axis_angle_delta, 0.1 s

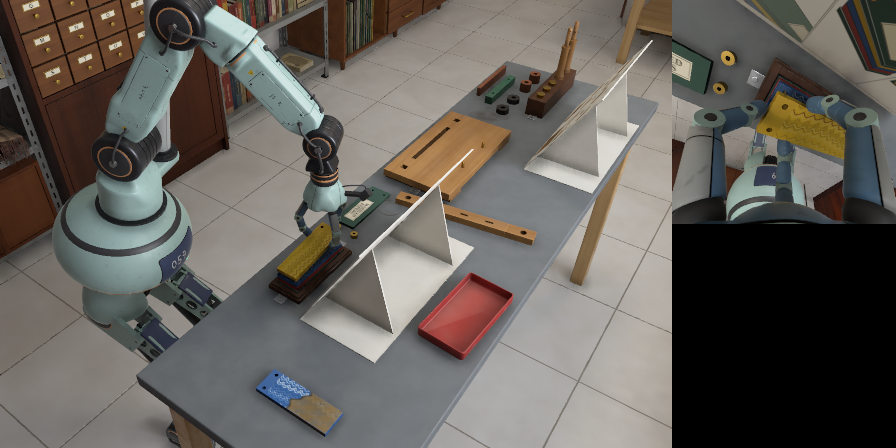R 415 52 74, 0 0 -100, -28 -96 0, 54, tips 0 -30 145, 33 18 146, -33 19 146. Base. Camera 813 -952 1004, -27 72 -64, 94 34 -1

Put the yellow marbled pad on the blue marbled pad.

position: 0.0 0.0 -0.3; rotation: -0.03 -1.00 -0.02 0.1; gripper: 3.9; thumb: -0.1 0.0 0.0; index: -1.6 -0.2 -0.4; middle: 1.7 -0.2 -0.5
base: 0.0 0.0 0.0
